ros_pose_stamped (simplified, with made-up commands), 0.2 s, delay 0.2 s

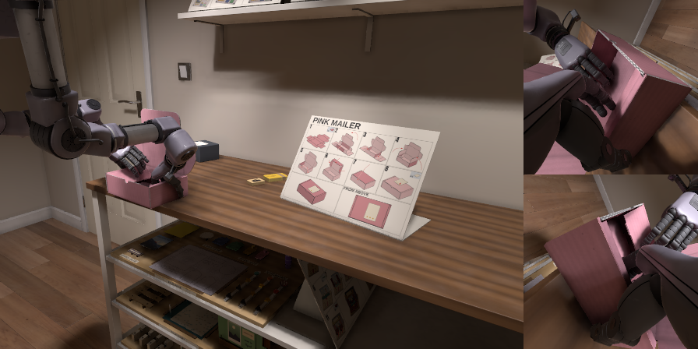R 449 -92 821, 45 8 -89, -15 99 2, 58, tips 15 10 124, 24 83 125, 5 83 125, -14 83 122, -36 84 109. L 448 99 859, 51 -11 -86, 12 99 -6, 59, tips 16 -10 124, 24 -84 126, 5 -83 126, -14 -82 121, -37 -87 110. Base. Camera -315 -928 1217, 81 51 -29, 54 -84 2
right_pose: {position: {x: 0.4488, y: -0.0925, z: 0.8210}, orientation: {x: -0.070, y: 0.969, z: 0.025, w: 0.234}}
right_gripper: {position: 0.0578}
right_thumb: {thumb_x: 0.0152, thumb_y: 0.0104, thumb_z: 0.1245}
right_index: {index_x: 0.0238, index_y: 0.0833, index_z: 0.1255}
right_middle: {middle_x: 0.0050, middle_y: 0.0830, middle_z: 0.1254}
right_ring: {ring_x: -0.0140, ring_y: 0.0830, ring_z: 0.1217}
right_little: {little_x: -0.0357, little_y: 0.0835, little_z: 0.1092}
left_pose: {position: {x: 0.4483, y: 0.0991, z: 0.8592}, orientation: {x: 0.049, y: 0.962, z: -0.043, w: 0.265}}
left_gripper: {position: 0.0591}
left_thumb: {thumb_x: 0.0155, thumb_y: -0.0097, thumb_z: 0.1245}
left_index: {index_x: 0.0239, index_y: -0.0844, index_z: 0.1257}
left_middle: {middle_x: 0.0050, middle_y: -0.0832, middle_z: 0.1257}
left_ring: {ring_x: -0.0139, ring_y: -0.0823, ring_z: 0.1214}
left_little: {little_x: -0.0365, little_y: -0.0873, little_z: 0.1096}
base: {forward: 0.0000, left: 0.0000, turn_left: 0.000}

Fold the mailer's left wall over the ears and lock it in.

right_pose: {position: {x: 0.4448, y: -0.0932, z: 0.8152}, orientation: {x: -0.074, y: 0.970, z: 0.019, w: 0.231}}
right_gripper: {position: 0.0576}
right_thumb: {thumb_x: 0.0152, thumb_y: 0.0106, thumb_z: 0.1245}
right_index: {index_x: 0.0238, index_y: 0.0824, index_z: 0.1257}
right_middle: {middle_x: 0.0050, middle_y: 0.0832, middle_z: 0.1255}
right_ring: {ring_x: -0.0137, ring_y: 0.0825, ring_z: 0.1219}
right_little: {little_x: -0.0356, little_y: 0.0837, little_z: 0.1091}
left_pose: {position: {x: 0.4577, y: 0.1000, z: 0.8490}, orientation: {x: 0.071, y: 0.934, z: -0.022, w: 0.348}}
left_gripper: {position: 0.0508}
left_thumb: {thumb_x: 0.0148, thumb_y: -0.0160, thumb_z: 0.1244}
left_index: {index_x: 0.0241, index_y: -0.0878, index_z: 0.1255}
left_middle: {middle_x: 0.0050, middle_y: -0.0750, middle_z: 0.1256}
left_ring: {ring_x: -0.0137, ring_y: -0.0741, ring_z: 0.1215}
left_little: {little_x: -0.0347, little_y: -0.0795, little_z: 0.1095}
